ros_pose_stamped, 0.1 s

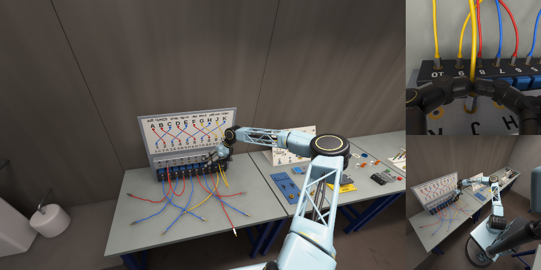R 799 -38 193, 10 26 -96, -10 96 25, 0, tips 0 -13 160, 30 106 172, 0 8 160, -30 106 172. Base. Head -9 36. Camera 24 189 1003, 81 -12 -58, -15 -99 0
pose: {position: {x: 0.7990, y: -0.0380, z: 0.1928}, orientation: {x: -0.042, y: 0.989, z: 0.128, w: 0.058}}
gripper: {position: 0.0000}
thumb: {thumb_x: 0.0000, thumb_y: -0.0129, thumb_z: 0.1600}
index: {index_x: 0.0303, index_y: 0.1060, index_z: 0.1716}
middle: {middle_x: 0.0000, middle_y: 0.0076, middle_z: 0.1602}
ring: {ring_x: -0.0303, ring_y: 0.1060, ring_z: 0.1716}
base: {forward: 0.0000, left: 0.0000, turn_left: 0.000}
head: {pan: -0.151, tilt: 0.621}

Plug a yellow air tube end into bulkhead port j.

pose: {position: {x: 0.8111, y: -0.0366, z: 0.1921}, orientation: {x: -0.042, y: 0.989, z: 0.128, w: 0.060}}
thumb: {thumb_x: 0.0000, thumb_y: 0.0067, thumb_z: 0.1456}
index: {index_x: 0.0303, index_y: 0.1068, index_z: 0.1708}
middle: {middle_x: 0.0000, middle_y: -0.0187, middle_z: 0.1409}
ring: {ring_x: -0.0303, ring_y: 0.1080, ring_z: 0.1704}
base: {forward: 0.0002, left: 0.0000, turn_left: 0.000}
head: {pan: -0.154, tilt: 0.622}
